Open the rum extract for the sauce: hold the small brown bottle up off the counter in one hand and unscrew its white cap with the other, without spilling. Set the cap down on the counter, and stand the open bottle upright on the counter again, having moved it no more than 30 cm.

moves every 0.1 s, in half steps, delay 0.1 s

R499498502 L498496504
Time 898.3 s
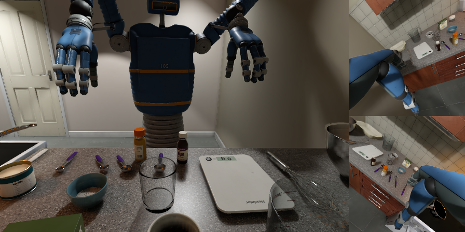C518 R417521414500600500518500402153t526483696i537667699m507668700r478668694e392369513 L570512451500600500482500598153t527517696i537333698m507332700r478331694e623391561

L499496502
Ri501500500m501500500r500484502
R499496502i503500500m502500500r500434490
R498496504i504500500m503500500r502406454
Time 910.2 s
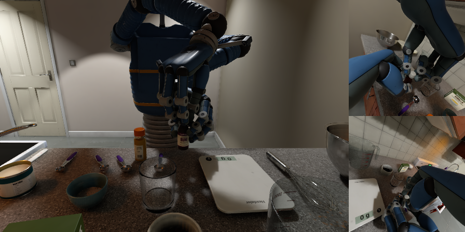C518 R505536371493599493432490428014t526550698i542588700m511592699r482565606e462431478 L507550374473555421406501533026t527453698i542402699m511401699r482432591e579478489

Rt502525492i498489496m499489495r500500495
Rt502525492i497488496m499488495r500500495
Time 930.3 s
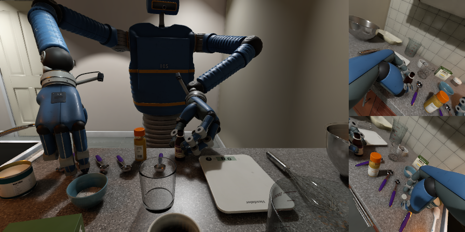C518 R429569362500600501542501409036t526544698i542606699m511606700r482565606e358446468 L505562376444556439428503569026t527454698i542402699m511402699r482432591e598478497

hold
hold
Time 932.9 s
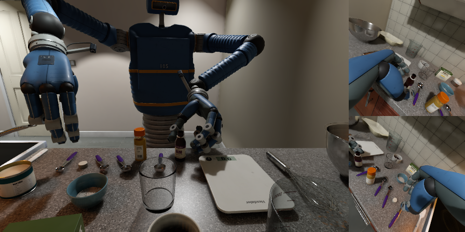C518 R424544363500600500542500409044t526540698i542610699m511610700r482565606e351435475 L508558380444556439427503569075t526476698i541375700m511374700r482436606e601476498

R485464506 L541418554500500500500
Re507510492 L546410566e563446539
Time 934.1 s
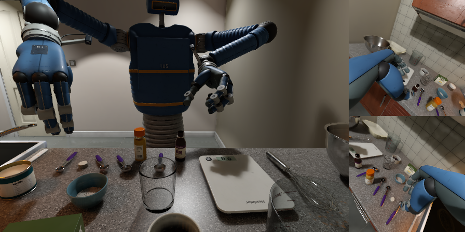C518 R422539363500600501542501409044t526540698i542610699m511610700r482565606e348434477 L521533400444556439427503569075t526476698i541375700m511374700r482436606e622458513

hold
hold
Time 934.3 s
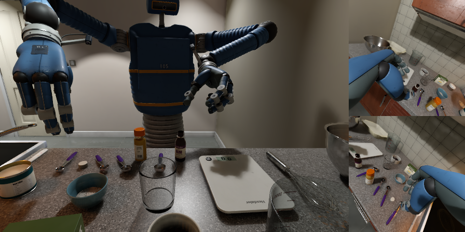C518 R422539363500600501542501409044t526540698i542610699m511610700r482565606e348434477 L521533400444556439427503569075t526476698i541375700m511374700r482436606e622458513

hold
hold
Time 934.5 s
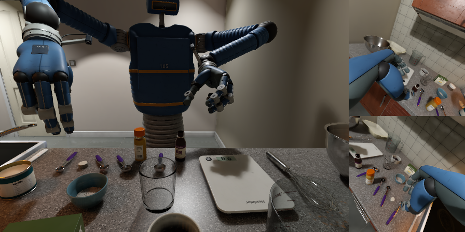C518 R422539363500600501542501409044t526540698i542610699m511610700r482565606e348433477 L521533400444556439427503569075t526476698i541375700m511374700r482436606e622458513

hold
hold
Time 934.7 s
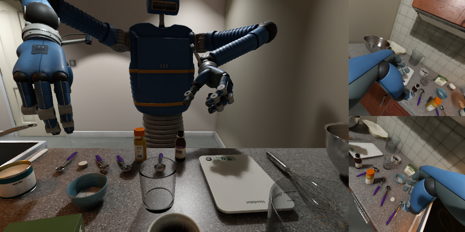C518 R422539363500600501542501409044t526540698i542610699m511610700r482565606e348434477 L521533400444556439427503569075t526476698i541375700m511374700r482436606e622458513

hold
hold
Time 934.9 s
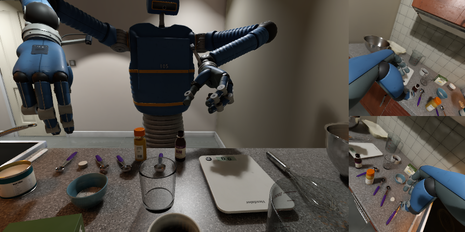C518 R422539363500600501542501409044t526540698i542610699m511610700r482565606e348434477 L521533400444556439427503569075t526476698i541375700m511374700r482436606e622458513

hold
hold
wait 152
done
